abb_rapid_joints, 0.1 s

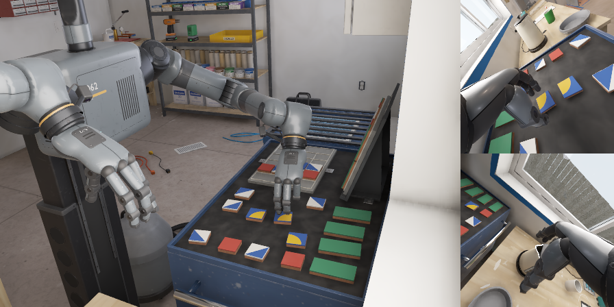R joints 55 138 -56 130 -67 42 -165, 418 -333 272, 0 0 -100, 100 0 0, 96, tips 17 -13 122, 29 106 123, 6 107 125, -18 107 121. L joints 36 49 -40 106 80 -65 -31, 545 95 47, 0 -2 -100, -21 98 -2, 54, tips 17 -11 123, 27 -82 125, 6 -82 124, -13 -40 66. Torso joints 780. Base. Camera 845 -728 597, -43 80 -42, 89 45 -7
T_ROB_R: MoveAbsJ [55.2,138.1,-55.9,130.3,-66.9,42.1,-164.9], vmax, fine, tool0;
T_ROB_R: g_MoveTo 96.0;
T_ROB_R: Set_thumb [16.9,-12.7,121.9];
T_ROB_R: Set_index [29.1,106.0,123.5];
T_ROB_R: Set_middle [5.6,107.0,124.6];
T_ROB_R: Set_ring [-18.0,106.8,121.1];
T_ROB_L: MoveAbsJ [36.0,49.0,-40.0,106.4,79.9,-65.2,-31.1], vmax, fine, tool0;
T_ROB_L: g_MoveTo 54.4;
T_ROB_L: Set_thumb [16.6,-11.1,123.3];
T_ROB_L: Set_index [26.8,-82.3,125.1];
T_ROB_L: Set_middle [5.6,-81.7,124.4];
T_ROB_L: Set_ring [-13.1,-40.4,66.4];
Set_torso [780.3];
Set_base [0.0,0.0,0.0];

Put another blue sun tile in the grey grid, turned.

T_ROB_R: MoveAbsJ [55.2,138.2,-55.8,130.3,-66.9,42.1,-164.8], vmax, fine, tool0;
T_ROB_R: Set_thumb [16.8,-12.7,121.9];
T_ROB_L: MoveAbsJ [36.7,47.3,-41.7,105.9,77.2,-64.5,-29.1], vmax, fine, tool0;
T_ROB_L: g_MoveTo 54.5;
T_ROB_L: Set_thumb [16.6,-10.5,123.3];
T_ROB_L: Set_index [27.1,-82.4,125.1];
T_ROB_L: Set_middle [5.6,-81.6,124.4];
T_ROB_L: Set_ring [-13.3,-40.7,66.3];
